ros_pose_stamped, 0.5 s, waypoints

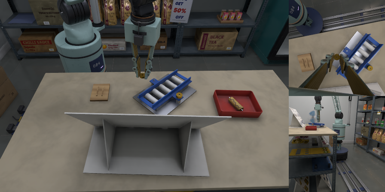R 616 -167 952, -1 0 -100, 96 28 -1, 26. Base. Camera 997 -743 1495, -38 59 -71, 84 55 1
pose: {position: {x: 0.6160, y: -0.1673, z: 0.9520}, orientation: {x: -0.602, y: -0.799, z: 0.003, w: 0.003}}
gripper: {position: 0.0261}
base: {forward: 0.0000, left: 0.0000, turn_left: 0.000}

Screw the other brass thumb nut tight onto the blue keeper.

pose: {position: {x: 0.6391, y: -0.1420, z: 0.9510}, orientation: {x: -0.293, y: -0.956, z: 0.001, w: -0.001}}
gripper: {position: 0.0183}
base: {forward: 0.0001, left: 0.0000, turn_left: 0.000}
